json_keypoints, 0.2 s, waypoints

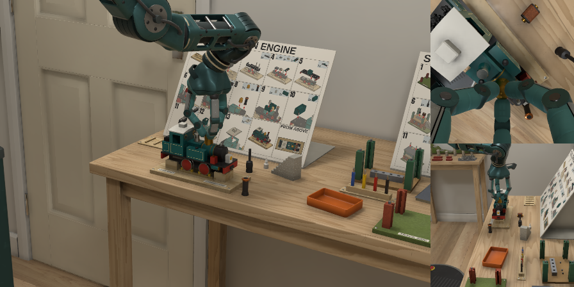R 517 6 916, 0 -1 -100, 50 -87 1, 9, tips 0 -13 151, 11 6 152, -12 7 151. Base. Camera -599 -1058 1433, 69 64 -33, 69 -73 2
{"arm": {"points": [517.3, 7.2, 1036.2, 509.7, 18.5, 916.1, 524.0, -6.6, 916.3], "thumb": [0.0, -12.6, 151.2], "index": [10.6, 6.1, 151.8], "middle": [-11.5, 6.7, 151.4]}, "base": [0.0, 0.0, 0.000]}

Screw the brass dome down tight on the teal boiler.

{"arm": {"points": [517.7, 7.1, 1035.1, 516.8, 16.8, 915.1, 518.3, -3.1, 915.1], "thumb": [0.0, 0.8, 143.7], "index": [-8.2, -4.7, 139.8], "middle": [6.2, -3.2, 139.7]}, "base": [0.2, 0.0, 0.000]}
